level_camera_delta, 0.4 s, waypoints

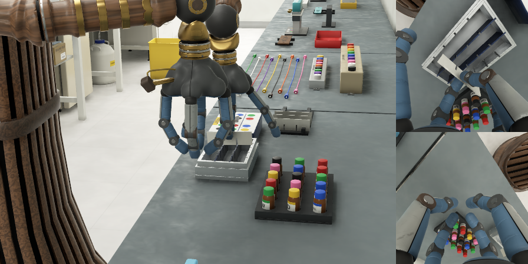R -12 432 1241, 0 100 0, 14 0 99, 29, tips 0 -24 179, 24 0 179, 0 24 178, -24 0 178. L 69 521 1596, 5 100 -1, 22 0 98, 0, tips 0 8 177, 115 0 177, 0 -8 177, -118 0 176. Camera 625, -1 31 95, 100 2 0

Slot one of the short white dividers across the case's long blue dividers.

R500500500500500500499i500500500m500500500r500500500 L487512477499500500500t500480486i500500500m500529478r500500500
